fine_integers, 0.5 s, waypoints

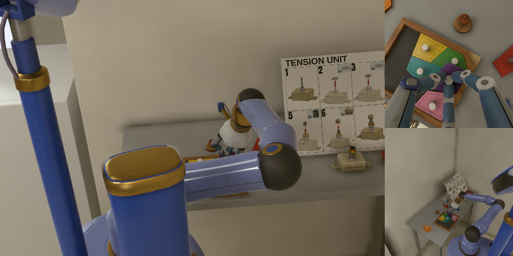R 325 -319 73, 46 12 -88, -23 -94 -25, 10, tips 0 -14 146, 12 7 146, -10 6 146. Camera -951 113 994, 82 -22 -52, -29 -95 -7
32523,-31883,7327,-28436,4159,-6721,1025,0,-1361,14620,1202,674,14612,-1044,588,14579

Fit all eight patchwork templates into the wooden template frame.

31292,-32001,4307,-28486,3002,-6493,0,0,-1061,14520,852,374,14462,-694,338,14429
